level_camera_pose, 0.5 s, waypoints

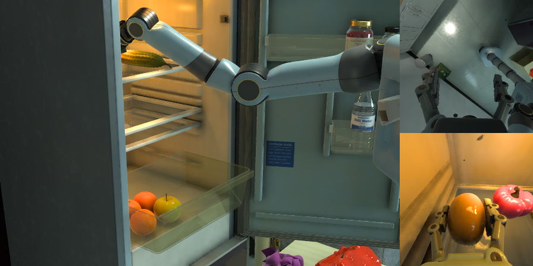R -328 203 1433, -79 38 48, 52 0 85, 70. L 208 81 319, 0 100 0, -10 0 99, 104. Camera 700, 0 30 96, 100 0 0
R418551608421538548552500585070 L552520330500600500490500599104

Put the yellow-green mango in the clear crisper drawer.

R435549603426538556561502580064
